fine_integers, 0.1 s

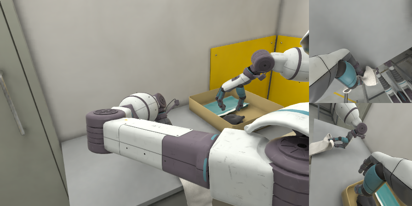R 656 -181 181, -1 0 -100, 71 70 0, 46, tips 21 25 153, 30 91 155, 6 91 154. L 608 126 79, -98 0 -17, -17 0 98, 0, tips 12 -42 153, 29 -58 153, 6 -65 155. Base. Camera -85 524 704, 83 -35 -44, -42 -90 -8
65568,-18089,18148,-12083,-28915,-10,4552,2120,2512,15322,2969,9119,15468,582,9089,15410,60766,12602,7895,13367,-13339,-11178,0,1243,-4170,15288,2939,-5830,15338,550,-6515,15518,0,0,0

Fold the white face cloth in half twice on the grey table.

65563,-18100,18161,-12080,-28914,-22,4541,2136,2459,15324,2965,9099,15466,585,9096,15405,61565,12606,7875,13370,-13355,-11194,0,2528,-7890,13850,2840,-3891,14371,684,-5089,14783,6,-8,-3
